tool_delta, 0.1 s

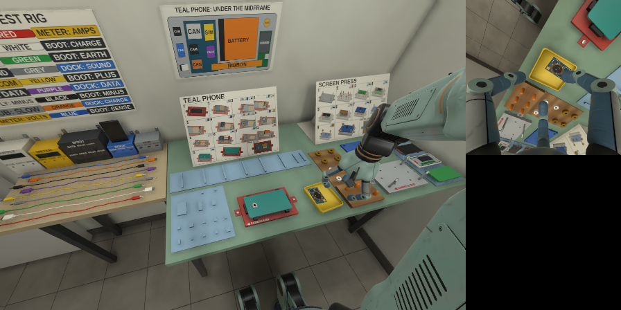R 354 475 317, 0 100 0, -31 0 95, 65, tips 0 -40 143, 35 20 143, -35 20 143. Base. Head -14 46. Camera 1396, 0 72 70, 100 0 0

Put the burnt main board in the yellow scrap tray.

R502476483501500500501t500499500i500501500m500500500
